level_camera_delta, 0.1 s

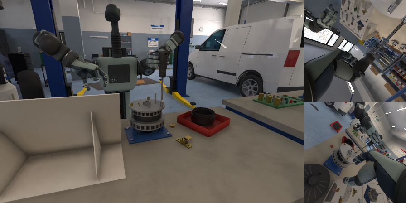R -223 142 602, 21 98 4, 96 -22 20, 53, tips 13 7 104, 20 72 105, 6 72 106, -8 34 55. L 39 57 622, 52 1 -85, 85 1 52, 25, tips 13 -19 104, 18 -56 105, 4 -57 105, -11 -59 102. Base. Camera 384, 0 33 95, 100 -1 0

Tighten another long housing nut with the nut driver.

R500500500500500500501t500500500i500500500m500500500r500500499 L500500500500500500485t506455474i498528487m500516493r501505499 B500500500
